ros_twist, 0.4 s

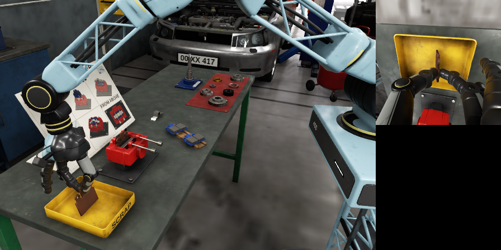R 821 136 79, -15 3 -99, 95 -26 -15, 0, tips 0 -12 175, 30 95 176, 0 10 178, -30 98 175. Base. Camera 468 720 620, 9 -87 -48, -99 -11 2

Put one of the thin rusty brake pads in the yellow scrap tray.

twist: {linear: {x: 0.017, y: -0.005, z: 0.004}, angular: {x: 0.00, y: 0.00, z: 0.00}}
gripper: {position: 0.002}
thumb: {thumb_x: 0.000, thumb_y: -0.031, thumb_z: 0.012}
index: {index_x: 0.000, index_y: 0.000, index_z: 0.000}
middle: {middle_x: 0.000, middle_y: 0.050, middle_z: 0.020}
ring: {ring_x: 0.000, ring_y: 0.000, ring_z: 0.000}
cmd_vel: {linear: {x: 0.000, y: 0.000}, angular: {z: 0.000}}
